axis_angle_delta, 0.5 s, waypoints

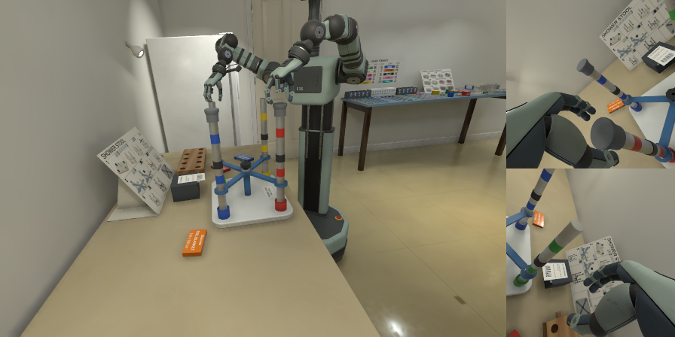R 477 -321 379, -1 1 -100, 97 -26 -1, 42, tips 13 12 104, 20 66 105, 5 67 105, -8 34 55. L 675 74 416, 0 -2 -100, -77 64 -1, 57, tips 13 -4 104, 20 -74 105, 5 -74 105, -8 -34 55. Base. Camera 1397 366 521, -80 -45 -40, -47 88 -5

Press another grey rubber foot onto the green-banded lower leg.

right position: 0.0 0.0 0.0; gripper: 4.3; thumb: 0.0 0.0 0.0; index: 0.0 0.0 0.0; middle: 0.0 0.0 0.0; ring: 0.0 0.0 0.0
left position: -5.1 7.5 3.0; rotation: 0.01 0.00 1.00 14.5; gripper: 5.8; thumb: 0.0 -0.1 0.0; index: 0.1 0.0 0.0; middle: 0.0 0.0 0.0; ring: 0.0 0.0 -0.1
base: 0.0 0.0 0.0
